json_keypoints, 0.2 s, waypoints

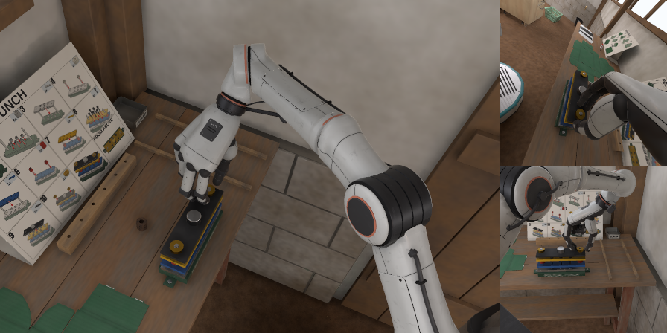R 212 -597 127, 0 1 -100, 88 48 0, 36, tips 21 38 177, 34 95 178, 9 95 178, -14 57 94, -30 55 84. Base. Camera 487 -39 997, -35 -52 -78, -90 42 12
{"arm": {"points": [212.2, -597.7, 246.7, 187.7, -610.2, 126.6, 236.8, -583.6, 126.8], "thumb": [21.2, 37.7, 176.7], "index": [34.0, 94.9, 177.8], "middle": [8.6, 94.8, 178.0], "ring": [-13.9, 56.7, 94.3], "little": [-30.1, 55.5, 84.3]}, "base": [0.0, 0.0, 0.000]}

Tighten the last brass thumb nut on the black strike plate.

{"arm": {"points": [211.1, -597.8, 244.9, 189.7, -608.6, 124.8, 232.5, -585.3, 124.9], "thumb": [21.2, 42.7, 176.7], "index": [34.0, 90.9, 177.8], "middle": [8.6, 89.8, 178.0], "ring": [-14.0, 57.2, 94.0], "little": [-30.3, 56.0, 83.8]}, "base": [-0.1, -0.1, 0.000]}
